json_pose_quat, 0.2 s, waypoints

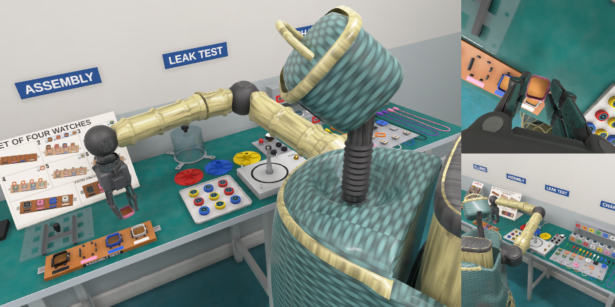R 700 104 865, 1 -1 -100, -22 -97 1, 39. Base. Camera -102 480 1459, 59 -65 -49, -78 -62 -11
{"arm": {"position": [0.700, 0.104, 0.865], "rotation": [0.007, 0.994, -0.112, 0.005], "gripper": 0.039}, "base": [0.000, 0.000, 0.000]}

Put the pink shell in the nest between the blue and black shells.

{"arm": {"position": [0.700, 0.103, 0.865], "rotation": [0.005, 0.994, -0.112, 0.005], "gripper": 0.034}, "base": [0.000, 0.000, 0.036]}
